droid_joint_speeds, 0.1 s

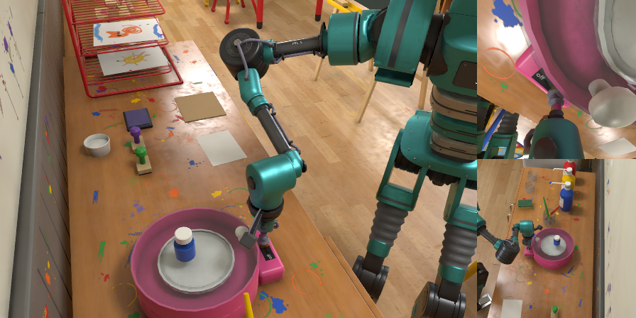R joints 64 77 -77 124 59 -68 -144, 342 -327 48, 1 0 -100, 29 -96 0, 40. Torso joints 415. Camera 876 -131 730, -70 -34 -63, -43 90 0

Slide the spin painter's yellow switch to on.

[0.02, 0.04, 0.02, 0.06, 0.03, -0.03, 0.00, 0.00, 0.000]
